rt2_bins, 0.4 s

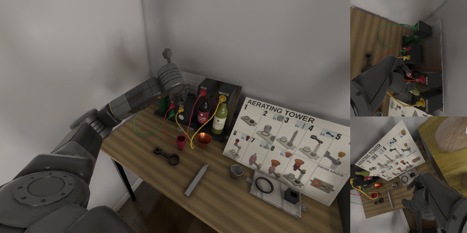R 434 -265 1162, -7 91 -42, 63 -28 -72, 17, tips 15 24 125, 15 70 125, 6 43 74, -10 41 66, -22 39 60. L 556 310 1154, 88 -29 -38, 3 -76 65, 17, tips 15 -24 124, 15 -70 125, 6 -43 74, -10 -40 66, -21 -39 59. Base. Head 34 40. Camera 63 47 1476, 63 43 -64, 56 -83 0

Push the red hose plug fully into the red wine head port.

0 127 128 128 128 128 128 210 128 128 128 128 128 128 128 128 128 128 128 128 128 128 128 100 137 148 128 128 128 209 128 128 128 128 128 128 128 128 128 128 128 128 128 128 128 128 128 128 128 128
